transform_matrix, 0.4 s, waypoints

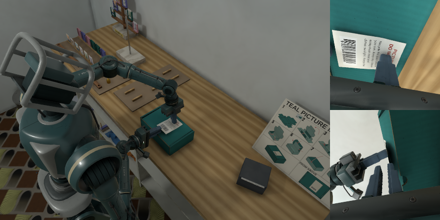R 429 -58 948, 99 -1 -13, -13 0 -99, 12. L 533 -58 939, 0 -18 -98, 100 -2 0, 0. Base. Camera -51 -691 1941, 43 53 -73, 77 -64 0
right matrix: -0.015 -0.135 0.991 0.429 -1.000 0.001 -0.015 -0.058 0.001 -0.991 -0.135 0.948; gripper: 0.012
left matrix: 0.018 1.000 -0.001 0.533 0.983 -0.018 -0.182 -0.058 -0.182 0.002 -0.983 0.939; gripper: 0.000
base: 0.000 0.000 0.000

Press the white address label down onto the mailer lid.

right matrix: 0.118 -0.190 0.975 0.420 -0.993 -0.024 0.116 -0.120 0.001 -0.981 -0.192 0.965
left matrix: 0.019 1.000 -0.001 0.532 0.983 -0.018 -0.183 -0.058 -0.183 0.003 -0.983 0.939; gripper: 0.028
